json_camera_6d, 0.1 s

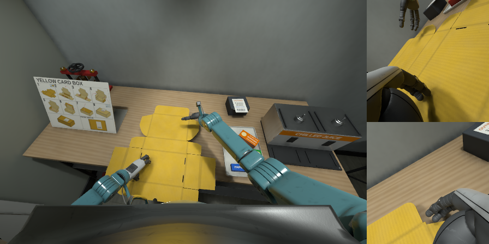R 33 -29 776, -76 5 65, 62 -23 75, 84, tips 15 -3 124, 21 96 126, 4 96 125. L -202 241 692, 2 43 90, -48 79 -37, 81, tips 15 2 125, 21 -92 126, 4 -95 125. Base. Head 0 54. Camera 1480, 0 -58 -81
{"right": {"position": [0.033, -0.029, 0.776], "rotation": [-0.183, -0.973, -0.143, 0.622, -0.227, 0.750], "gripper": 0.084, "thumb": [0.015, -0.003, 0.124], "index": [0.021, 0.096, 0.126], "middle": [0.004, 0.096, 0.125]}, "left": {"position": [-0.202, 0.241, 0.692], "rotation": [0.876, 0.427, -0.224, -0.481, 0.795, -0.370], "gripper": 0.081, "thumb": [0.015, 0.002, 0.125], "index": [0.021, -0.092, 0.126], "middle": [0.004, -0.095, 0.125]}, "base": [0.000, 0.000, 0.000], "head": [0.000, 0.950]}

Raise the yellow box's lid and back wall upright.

{"right": {"position": [0.033, -0.029, 0.776], "rotation": [-0.184, -0.973, -0.142, 0.622, -0.227, 0.749], "gripper": 0.084, "thumb": [0.014, -0.003, 0.124], "index": [0.021, 0.096, 0.126], "middle": [0.004, 0.096, 0.125]}, "left": {"position": [-0.203, 0.244, 0.693], "rotation": [0.878, 0.439, -0.191, -0.477, 0.834, -0.278], "gripper": 0.061, "thumb": [0.016, -0.010, 0.126], "index": [0.021, -0.087, 0.127], "middle": [0.004, -0.092, 0.125]}, "base": [0.000, 0.000, 0.000], "head": [0.000, 0.950]}
